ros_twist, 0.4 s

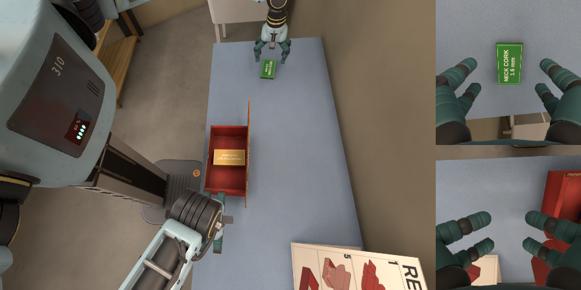R 383 -194 131, 0 0 -100, 2 100 0, 34, tips 19 -25 109, 19 25 110, -19 25 110, -19 -25 109. L 553 404 101, 0 -1 -100, -99 16 0, 76, tips 19 46 131, 19 -46 131, -19 -46 131, -19 46 131. Base. Camera 458 -211 682, -13 39 -91, 99 6 -12

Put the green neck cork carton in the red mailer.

right_twist: {linear: {x: -0.001, y: 0.000, z: 0.000}, angular: {x: 0.00, y: 0.00, z: 0.00}}
right_gripper: {position: 0.034}
right_thumb: {thumb_x: 0.000, thumb_y: 0.000, thumb_z: 0.000}
right_index: {index_x: 0.000, index_y: 0.000, index_z: 0.000}
right_middle: {middle_x: 0.000, middle_y: 0.000, middle_z: 0.000}
right_ring: {ring_x: 0.000, ring_y: 0.000, ring_z: 0.000}
left_twist: {linear: {x: 0.001, y: 0.030, z: -0.073}, angular: {x: 0.01, y: 0.02, z: 0.00}}
left_gripper: {position: 0.065}
left_thumb: {thumb_x: 0.000, thumb_y: -0.017, thumb_z: 0.000}
left_index: {index_x: 0.000, index_y: 0.022, index_z: 0.000}
left_middle: {middle_x: 0.000, middle_y: 0.025, middle_z: 0.000}
left_ring: {ring_x: 0.000, ring_y: -0.023, ring_z: 0.000}
cmd_vel: {linear: {x: 0.000, y: 0.000}, angular: {z: 0.000}}
